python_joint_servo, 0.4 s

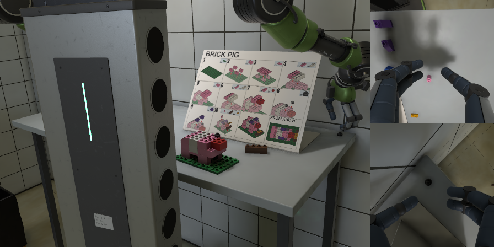R joints 46 3 65 53 -65 73, 430 -446 784, 18 -2 -98, -80 -58 -14, 45, tips 0 -32 130, 12 31 130, -12 30 131. L joints -23 -30 105 -41 -80 -79, 257 222 836, 0 0 -100, 37 93 0, 32, tips 0 25 146, 12 -24 147, -12 -24 147. Torso joints 786. Base. Camera -665 -421 1138, 87 39 -31, 40 -92 -6
right.servo_j([0.805, 0.059, 1.132, 0.925, -1.131, 1.281])
right.gripper.move(0.045)
right.move_thumb(0.000, -0.032, 0.130)
right.move_index(0.012, 0.031, 0.130)
right.move_middle(-0.012, 0.030, 0.131)
left.servo_j([-0.406, -0.527, 1.832, -0.716, -1.388, -1.377])
left.gripper.move(0.032)
left.move_thumb(0.000, 0.025, 0.146)
left.move_index(0.012, -0.024, 0.147)
left.move_middle(-0.012, -0.024, 0.147)
torso.move(0.786)
base.move(0.000, 0.000, 0.000)

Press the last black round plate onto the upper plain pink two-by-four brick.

right.servo_j([0.778, 0.051, 1.137, 0.954, -1.046, 1.343])
right.move_thumb(0.000, -0.031, 0.129)
